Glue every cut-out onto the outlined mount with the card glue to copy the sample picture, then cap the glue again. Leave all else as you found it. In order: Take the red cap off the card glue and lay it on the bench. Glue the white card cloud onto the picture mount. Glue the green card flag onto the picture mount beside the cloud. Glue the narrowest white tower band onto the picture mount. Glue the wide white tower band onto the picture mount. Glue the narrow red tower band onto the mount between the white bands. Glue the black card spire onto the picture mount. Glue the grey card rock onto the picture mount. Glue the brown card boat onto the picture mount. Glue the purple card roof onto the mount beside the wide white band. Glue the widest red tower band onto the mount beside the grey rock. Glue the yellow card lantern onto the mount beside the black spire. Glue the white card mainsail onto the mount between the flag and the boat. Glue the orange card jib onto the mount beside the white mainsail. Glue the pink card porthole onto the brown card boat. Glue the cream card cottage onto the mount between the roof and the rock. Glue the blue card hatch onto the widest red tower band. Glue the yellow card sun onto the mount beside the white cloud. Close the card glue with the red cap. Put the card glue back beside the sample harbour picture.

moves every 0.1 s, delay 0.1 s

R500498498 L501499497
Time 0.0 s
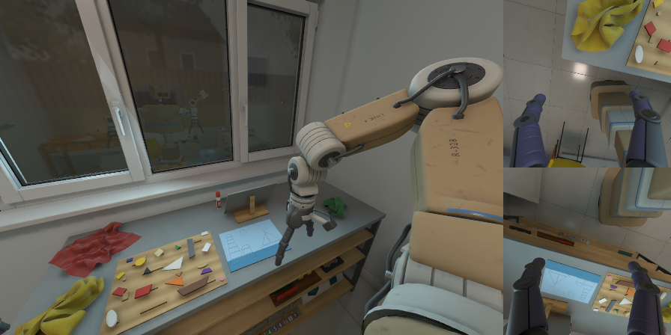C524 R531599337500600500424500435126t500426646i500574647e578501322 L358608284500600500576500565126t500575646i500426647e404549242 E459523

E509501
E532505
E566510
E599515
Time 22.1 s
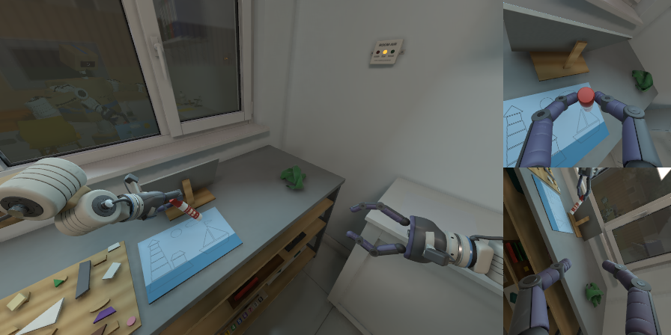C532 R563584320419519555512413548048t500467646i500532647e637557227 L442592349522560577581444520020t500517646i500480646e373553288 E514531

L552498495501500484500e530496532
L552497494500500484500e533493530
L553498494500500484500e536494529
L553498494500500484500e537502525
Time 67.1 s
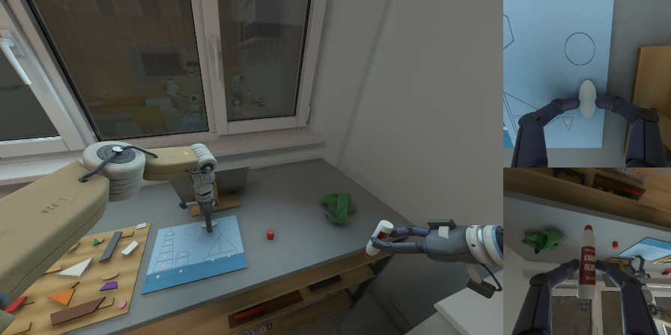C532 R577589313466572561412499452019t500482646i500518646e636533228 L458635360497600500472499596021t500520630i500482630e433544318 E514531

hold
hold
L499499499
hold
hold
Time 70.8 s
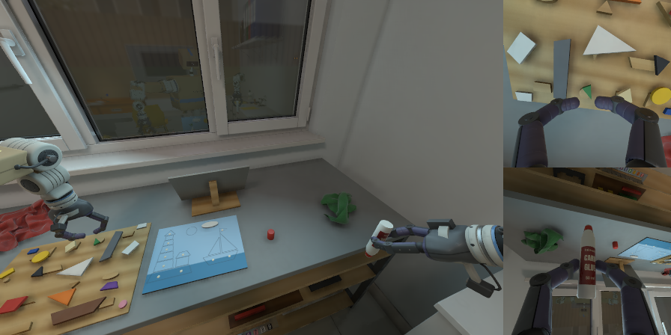C532 R577589313466572561412499452019t500482646i500518646e637533229 L365622340500600500411500454020t500519630i500482631e374539289 E514531

hold
hold
L501505499
L501512499500499500500
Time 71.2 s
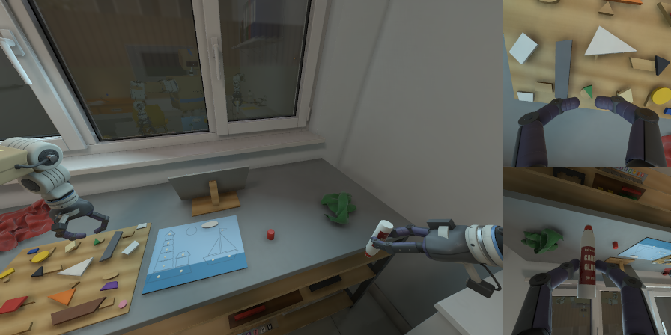C532 R577589313466572561412499452019t500482646i500518646e637533229 L366622340500600500411500454020t500519630i500482631e374539289 E514531

L501516498
L502515499
L502513499e502502504
L501510499
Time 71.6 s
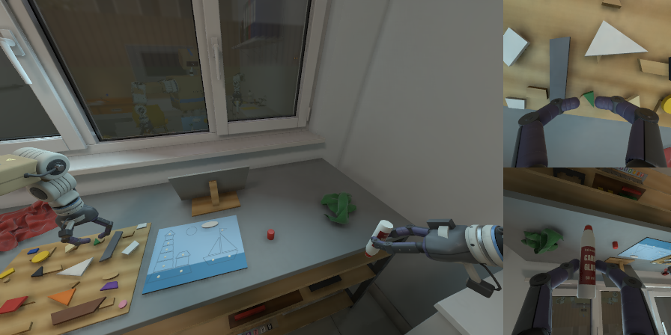C532 R577589313466572561412499452019t500482646i500518646e637533229 L366630340500600500412500453020t500519630i500482631e374542290 E514531

L500506499
L500504498
hold
L501499499
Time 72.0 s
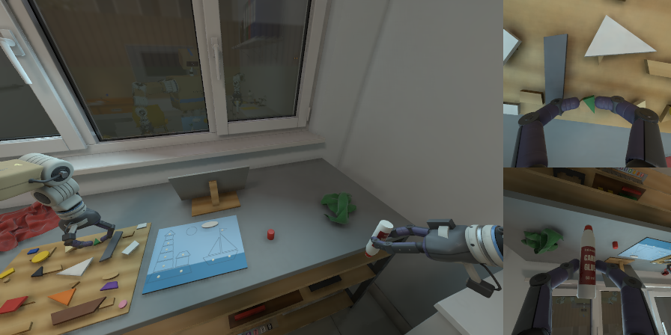C532 R577589313466572561412499452019t500482646i500518646e637533229 L366633340500600500412500453020t500519630i500482631e375542291 E514531

hold
Lt500494500i500505500
hold
Li500505500
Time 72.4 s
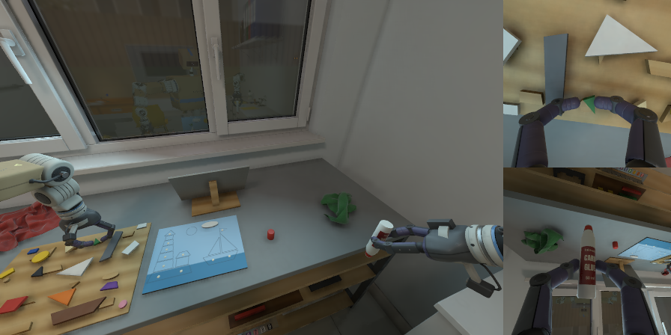C532 R577589313466572561412499452019t500482646i500518646e637533229 L366633340500600500412500453013t500515630i500485631e375542291 E514531

Lt500497500i500505500
Lt500501499i500502498
Lt500499498i500505497
L500499498t500498497i500506496
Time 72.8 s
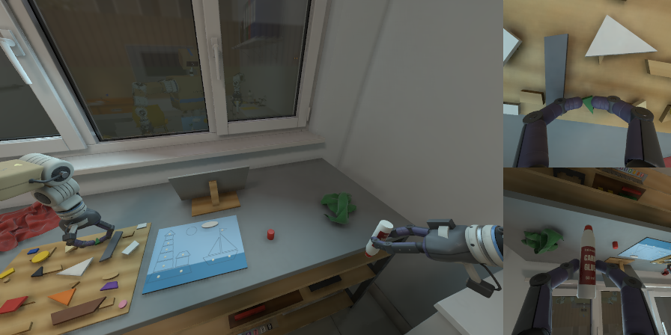C532 R577589313466572561412499452019t500482646i500518646e637533229 L366633340500600500412500453011t500514630i500486631e375542291 E514531

Lt500496498
hold
L501498499
hold
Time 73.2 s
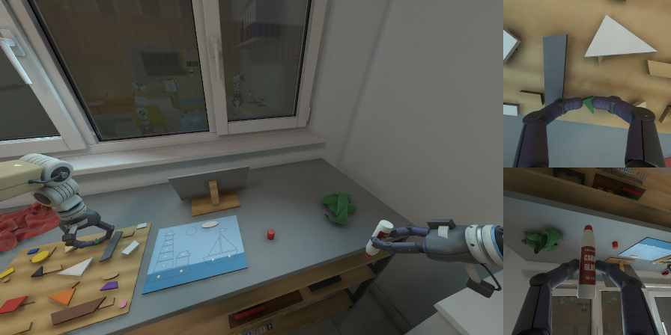C532 R577589313466572561412499452019t500482646i500518646e637533229 L366633340500600500412500453011t500515630i500487630e375542291 E514531

hold
L502487499500503501500
L507477500500508501500
L523477502500517500500
L540483505500525500500
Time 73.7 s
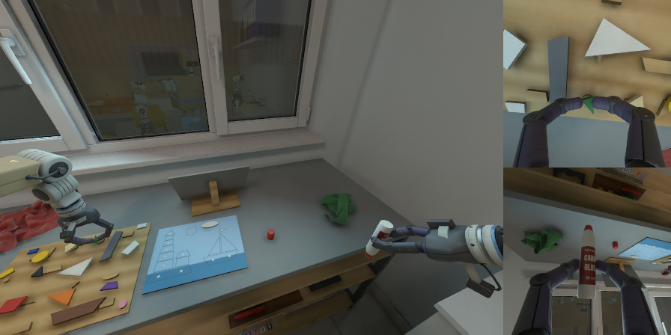C532 R577589313466572561412499452019t500482646i500518646e637533229 L368628341499600500408500460011t500515630i500487630e374540290 E514531

L551490507500530500500
L556495507499532500500
L557498507499532500500
L557499507500532499500e522493521
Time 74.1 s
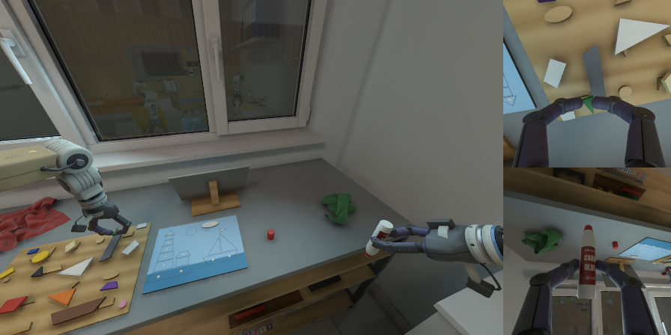C532 R577589313466572561412499452019t500482646i500518646e637533229 L386625343499600500400499498011t500515630i500487630e377538294 E514531

L557499507500532499500e525492522
L557498507500532499500e531492524
L557499507500532500500
L556499507500531499500
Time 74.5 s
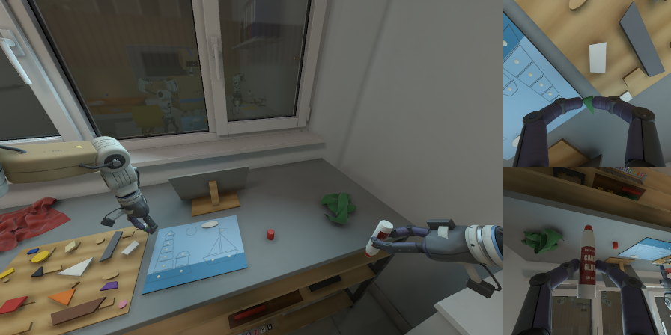C532 R577589313466572561412499452019t500482646i500518646e637533229 L413625347499600500413499549011t500515630i500487630e391534305 E514531

L556499507500531499500
L557498508500532499500
L556498508500532500500
L556499507500532500500
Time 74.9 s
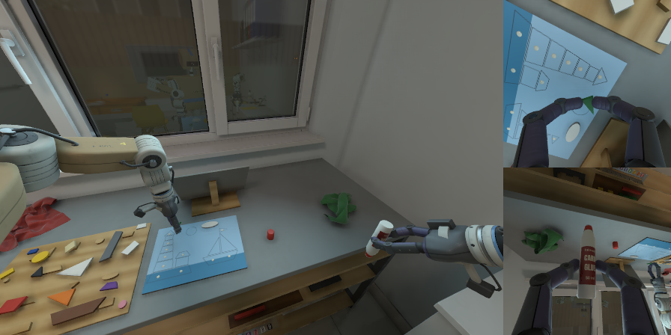C532 R577589313466572561412499452019t500482646i500518646e637533228 L437625350499600500444500583011t500515630i500487630e408533313 E514531

L556500507500532500500
L553502507500530499500
L547504506500528499500
L539506505500523499500
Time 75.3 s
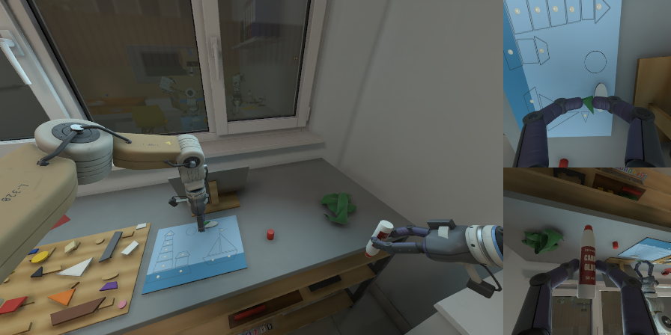C532 R577589313466572561412499452019t500482646i500518646e636533228 L460626354499600499487501599011t500515630i500487630e430534317 E514531

L524510502500514500500
L510511501501506500500
L501509500
L498504499
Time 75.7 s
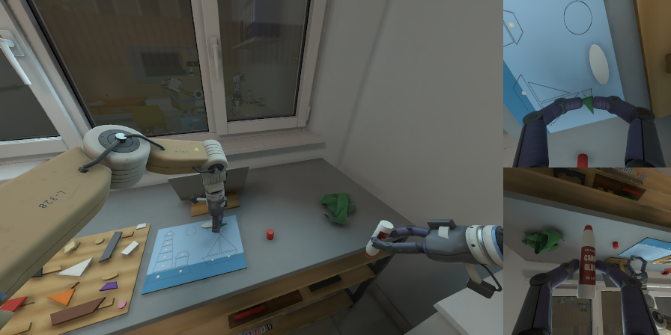C532 R577589313466572561412499452019t500482646i500518646e636533228 L469630355498600499505501600011t500515630i500487630e437537317 E514531

hold
L499499499500500499500
L499499499
hold
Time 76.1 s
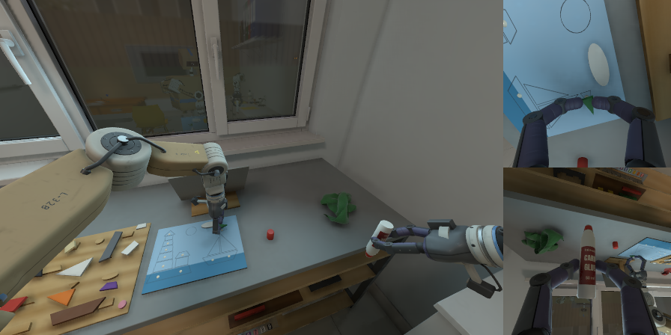C532 R577589313466572561412499452019t500482646i500518646e636533228 L470631355499600500505500600011t500515630i500487630e437538317 E514531

hold
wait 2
L497499498
hold
hold
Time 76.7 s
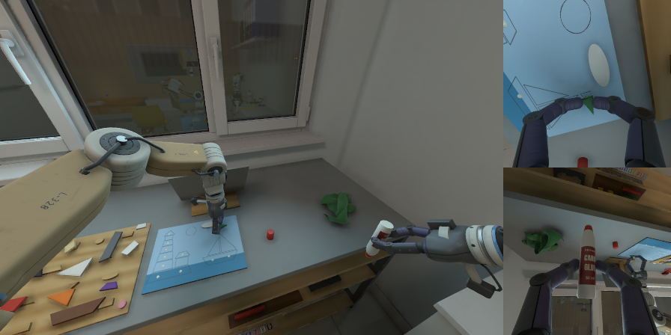C532 R577589313466572561412499452019t500482646i500518646e636533228 L469631355499600500505500600011t500515630i500487630e437538317 E514531

L499499499
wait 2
L498502498i500505498
L498505496500501500500
L499506497
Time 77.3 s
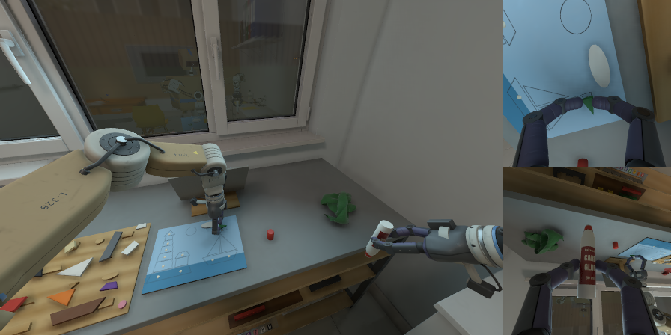C532 R577589313466572561412499452019t500482646i500518646e636533228 L469632355499600500505500600011t500515630i500487631e437538317 E514531

L499505498
L499504499
L499503499t500497498i500504498
Lt500499499i500502499
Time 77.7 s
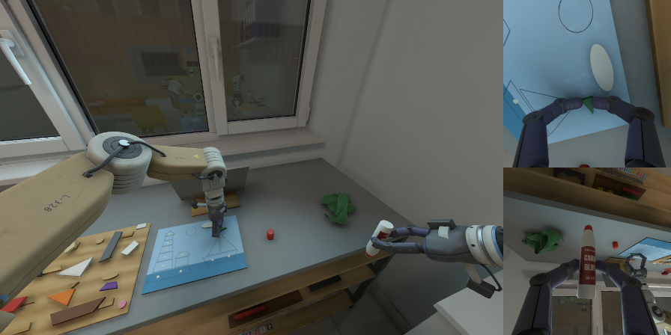C532 R577589313466572561412499452019t500482646i500518646e636533228 L469635354499600499506501600011t500514630i500486631e437540317 E514531

Lt500501500i500499500
Lt500503500i500497500
Lt500503500
Li500497500
hold
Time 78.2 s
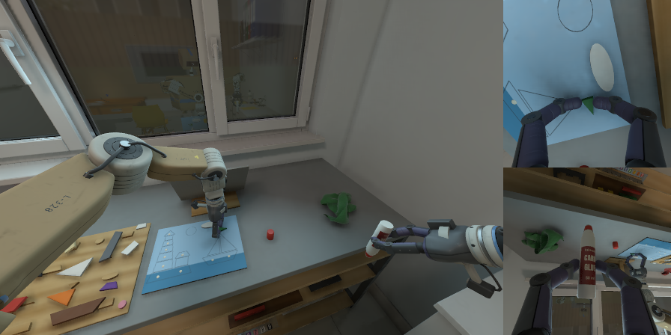C532 R577589313466572561412499452019t500482646i500518646e636533228 L469635354499600500506501600015t500517630i500484631e437540317 E514531

hold
hold
L498488499
L495478499500499500500t500503500i500498500e497484500
L481475500500496500500
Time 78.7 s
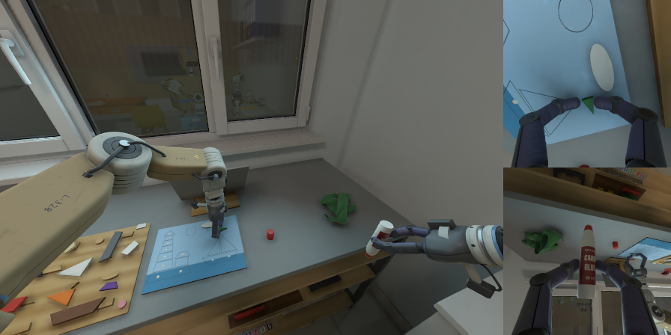C532 R577589313466572561412499452019t500482646i500518646e636533228 L469633354499600500506500600018t500517630i500483631e436539317 E514531

L465478500500494500500i500498500
L453485502500493500500
L448492502500493500500
L447497502500493500500
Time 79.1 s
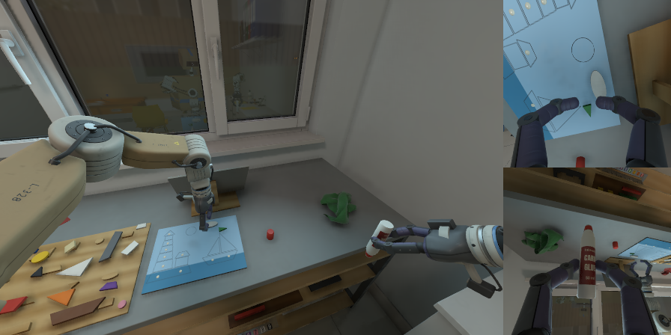C532 R577589313466572561412499452019t500482646i500518646e636533228 L457625355499600500499500600023t500520630i500481631e425532317 E514531

L448498502500493500500
L447499502500493500500
L447499502500493500500
L448499502500493500500
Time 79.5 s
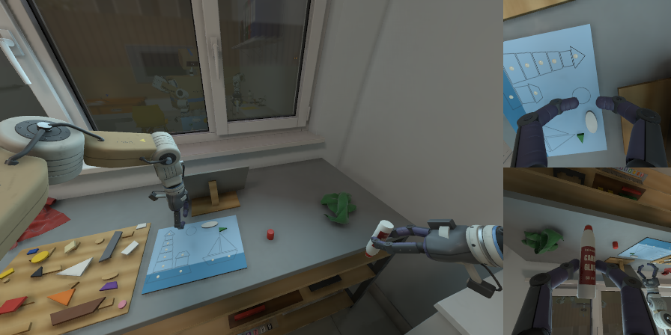C532 R577589313466572561412499452019t500482646i500518646e637533228 L434624357500600500488500599023t500520630i500481631e409531313 E514531

L448498502500493500500
L448499502500493500500e480510493
L450500502500493500500e485512495
L454503501500494501500
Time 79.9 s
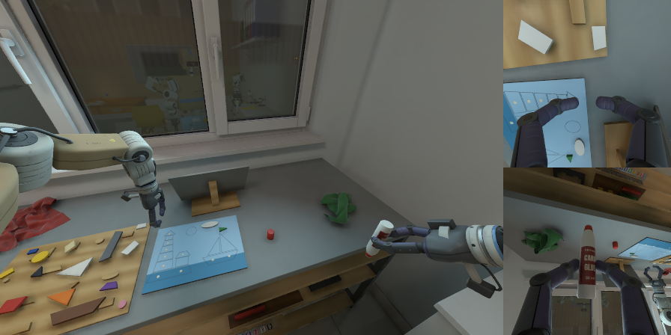C532 R577589313466572561412499452019t500482646i500518646e637533228 L412624358501600500478500598023t500520630i500481631e399533309 E514531

L463504501501495501500
L474503501501496501500
L481502500
L490500500500499500500
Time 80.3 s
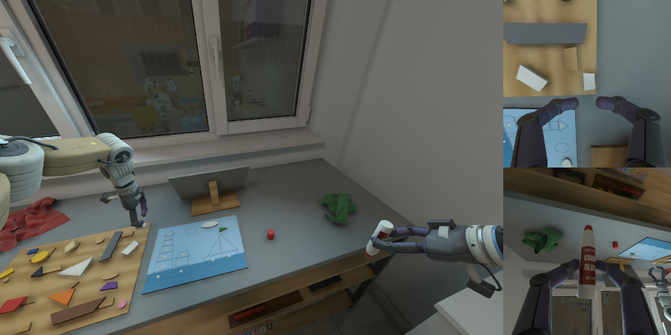C532 R577589313466572561412499452019t500482646i500518646e637533228 L395626360500600500470500595023t500520630i500481631e395537308 E514531

L495499499500499500500e503507503
hold
L500499498
hold
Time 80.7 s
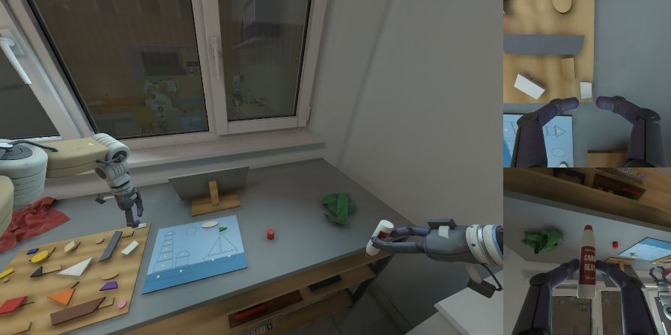C532 R577588313466572561412499452019t500482646i500518646e637533228 L393627360500600500469500595023t500520630i500481631e395538308 E514531

hold
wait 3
L502498498
Rt500523489i500471486
hold
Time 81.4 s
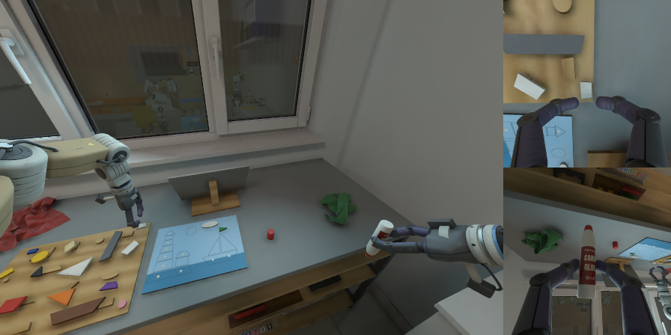C532 R577588313466572561412499452019t500482646i500518646e637533228 L393627360500600500469500595023t500520630i500481631e395538308 E514531

hold
L500506498
L500514496
L500516497
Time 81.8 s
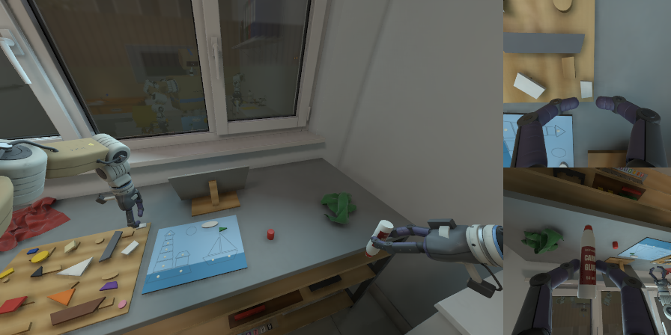C532 R577588313466572561412499452019t500483646i500518646e637533228 L393628360500600500469500595023t500520630i500481631e395539308 E514531

L500514498
L501507499
L501501498
hold
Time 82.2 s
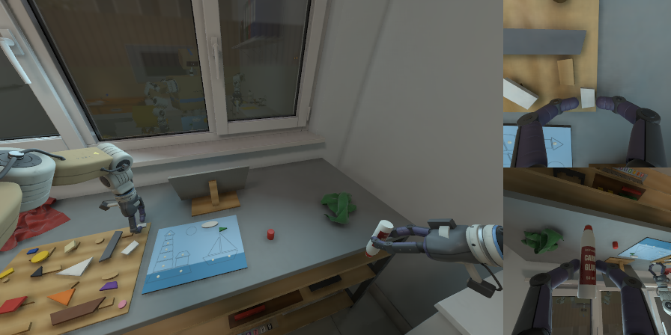C532 R577588313466572561412499452019t500483646i500518646e637533228 L393634359500600500469500595023t500520630i500481631e395543308 E514531

hold
L500498499
L500499499500499501500
L500500499
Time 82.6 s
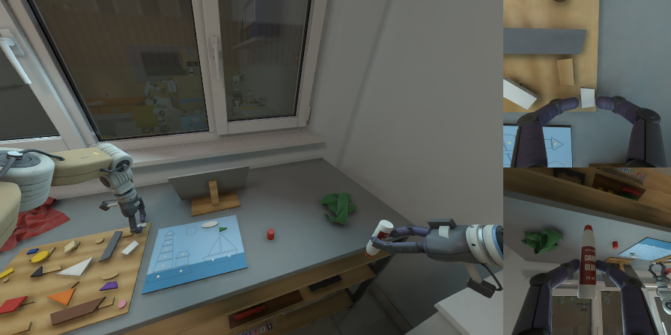C532 R577588313466572561412499452019t500483646i500518646e637533228 L393634359500600500469500595023t500520630i500481631e395542308 E514531

L500501499
L500501498
L500501498
hold
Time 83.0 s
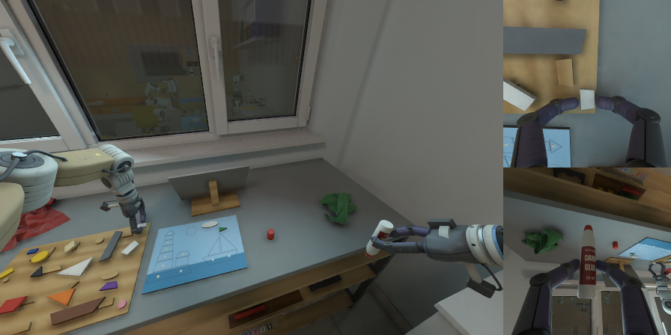C532 R577588313466572561412499452019t500483646i500518646e637533228 L393635359499600500468500595023t500520630i500481631e396543309 E514531

L500500498
L500501498
L500501498
L500498499
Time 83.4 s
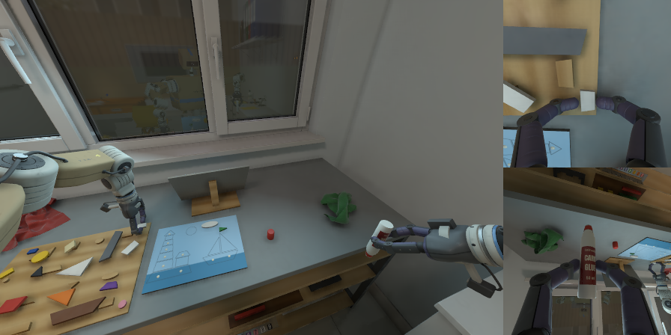C532 R577588313466572561412499452019t500483646i500518646e637533228 L393636359499600500468500595023t500520630i500481630e395544309 E514531

L501498499t500500501
hold
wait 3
L500496499
L500495499
